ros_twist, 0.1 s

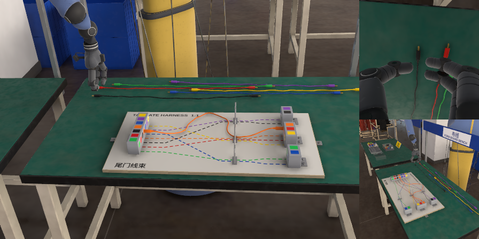R 112 -597 50, 0 0 -100, -70 71 0, 24, tips 0 -24 158, 15 22 160, -15 23 160. Base. Camera 1666 -1317 882, -68 51 -52, 62 78 -6

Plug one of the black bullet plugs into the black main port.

twist: {linear: {x: 0.014, y: 0.005, z: -0.070}, angular: {x: 0.00, y: 0.00, z: 0.00}}
gripper: {position: 0.024}
thumb: {thumb_x: 0.000, thumb_y: 0.000, thumb_z: 0.000}
index: {index_x: 0.000, index_y: 0.000, index_z: 0.000}
middle: {middle_x: 0.000, middle_y: 0.000, middle_z: 0.000}
cmd_vel: {linear: {x: 0.000, y: 0.000}, angular: {z: 0.00}}
